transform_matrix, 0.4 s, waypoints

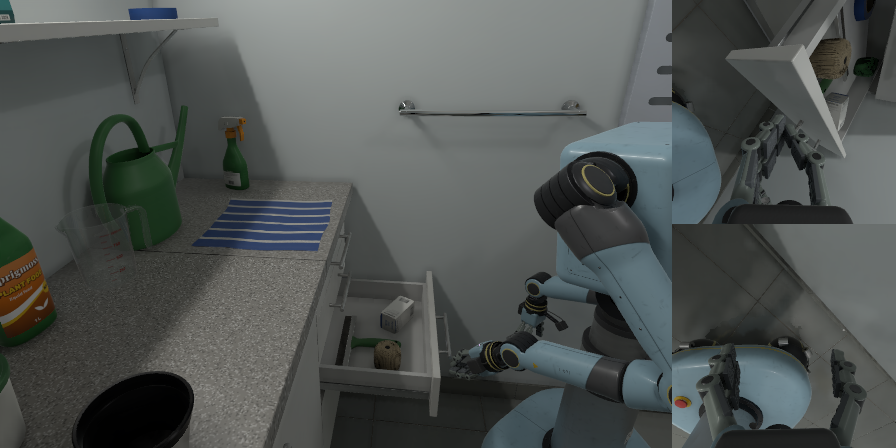R 288 -176 363, 0 0 -100, 0 -100 0, 104. L 259 241 531, 70 -2 -71, 71 -1 70, 0. Camera -273 991 1360, 73 -53 -43, -59 -80 -3
right matrix: 1.000 -0.001 -0.003 0.288 -0.001 -1.000 0.000 -0.176 -0.003 0.000 -1.000 0.363; gripper: 0.104
left matrix: 0.018 0.713 0.701 0.259 1.000 -0.007 -0.018 0.241 -0.008 0.701 -0.713 0.531; gripper: 0.000

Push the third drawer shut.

right matrix: 1.000 0.000 -0.003 0.288 0.000 -1.000 -0.001 -0.176 -0.003 0.001 -1.000 0.363
left matrix: 0.009 0.702 0.712 0.281 1.000 -0.014 0.001 0.269 0.010 0.712 -0.702 0.526
